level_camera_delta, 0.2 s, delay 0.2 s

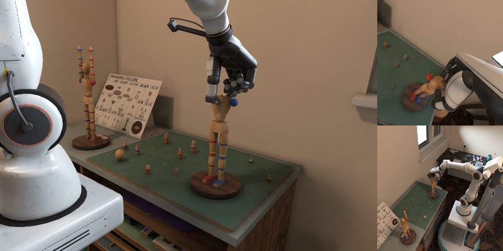R 104 156 753, 0 100 1, 61 0 79, 27, tips 24 33 154, 23 101 156, 9 62 105, -14 58 94, -31 56 84. Base. Camera 435, 1 29 96, 100 -4 0

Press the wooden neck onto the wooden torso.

R481462512500495500482t500514500i501487500m500500500r500500499l500500500 B500500500
